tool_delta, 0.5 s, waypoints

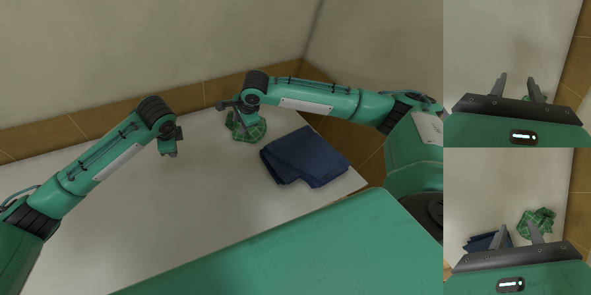R 64 514 511, -13 95 27, -40 -30 87, 46. L -166 513 407, -6 95 29, -17 -30 94, 46. Base. Head -20 52. Camera 1537, 0 79 62, 100 0 0

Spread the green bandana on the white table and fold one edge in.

R500500500500500500500 L500500500 B583494501
